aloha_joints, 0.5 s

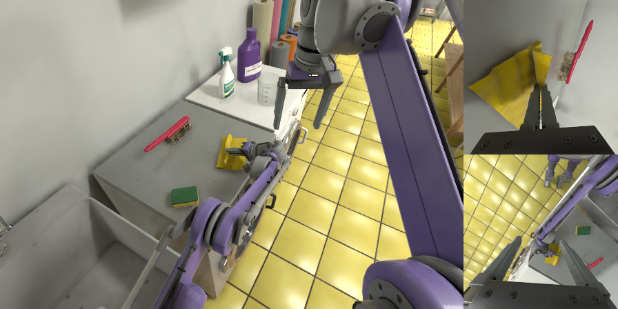R joints -3 10 60 0 86 3, 450 -156 1268, 0 0 -100, 0 100 0, 80. L joints -29 70 111 -62 81 16, 732 -1 885, 51 70 -50, 5 55 83, 3. Torso joints 329. Camera 36 -1 1609, 68 -1 -73, -2 -100 0
[-0.498, 1.225, 1.929, -1.090, 1.421, 0.281, 0.03, -0.047, 0.177, 1.052, -0.004, 1.494, 0.047, 1.00, 0.329]

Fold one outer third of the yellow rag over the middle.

[-0.498, 1.225, 1.929, -1.090, 1.421, 0.281, 0.30, -0.047, 0.177, 1.052, -0.004, 1.494, 0.047, 1.00, 0.329]
